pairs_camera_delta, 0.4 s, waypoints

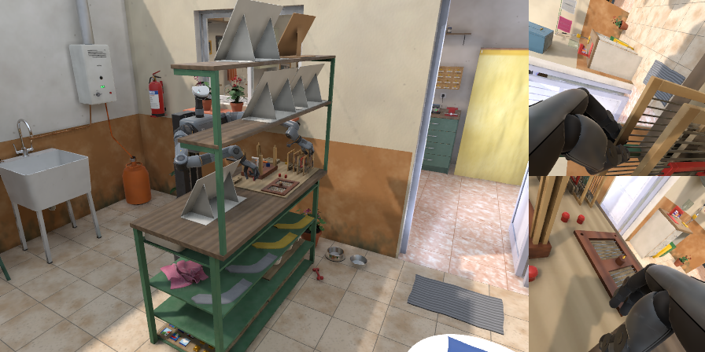R -90 9 2363, 0 93 36, 100 -1 3, 37, tips 17 20 124, 26 73 125, 6 73 125, -13 40 67. L 341 -164 2644, 31 66 69, -86 -12 50, 3, tips 17 -35 124, 24 -54 126, 6 -55 125, -13 -40 66. Base. Camera 1857, 0 -93 -36

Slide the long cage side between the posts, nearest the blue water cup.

R: position x=+0 y=+0 z=+0 grip=-1 thumb thumb_x=+0 thumb_y=+0 thumb_z=+0 index index_x=+0 index_y=+0 index_z=+0 middle middle_x=+0 middle_y=+0 middle_z=+0 ring ring_x=+0 ring_y=+0 ring_z=-1 | L: position x=+0 y=-27 z=-11 grip=-3 thumb thumb_x=+3 thumb_y=-27 thumb_z=-12 index index_x=-1 index_y=+15 index_z=-7 middle middle_x=+0 middle_y=+11 middle_z=-6 ring ring_x=+0 ring_y=+0 ring_z=-5
